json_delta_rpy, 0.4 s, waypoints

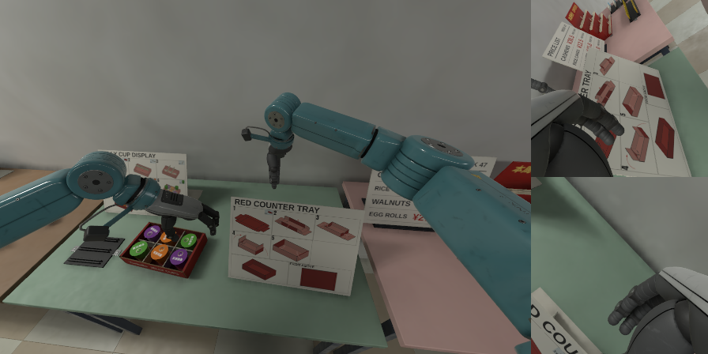R 531 -72 1122, -42 6 -91, 90 -13 -42, 33, tips 14 23 124, 22 70 126, 4 71 125. L 381 144 1104, 0 1 -100, -17 99 1, 72, tips 15 -3 124, 21 -91 126, 4 -90 125. Base. Camera 120 -8 1487, 77 -7 -64, -9 -100 0

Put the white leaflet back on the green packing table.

{"right": {"position": {"x": -27.0, "y": -74.8, "z": -20.0}, "rotation": {"roll": -0.2, "pitch": -3.0, "yaw": -1.9}, "grip": 0.34, "thumb": {"thumb_x": 0.3, "thumb_y": 0.2, "thumb_z": 0.1}, "index": {"index_x": -0.9, "index_y": 0.0, "index_z": -1.0}, "middle": {"middle_x": -0.5, "middle_y": -0.2, "middle_z": -0.1}}, "left": {"position": {"x": -0.1, "y": 0.1, "z": -0.2}, "thumb": {"thumb_x": 0.2, "thumb_y": 0.1, "thumb_z": -0.1}, "index": {"index_x": 0.0, "index_y": -0.2, "index_z": 0.0}, "middle": {"middle_x": 0.0, "middle_y": -0.2, "middle_z": 0.0}}, "base": {"forward": 0.0, "left": 0.2, "turn_left": 0.0}}
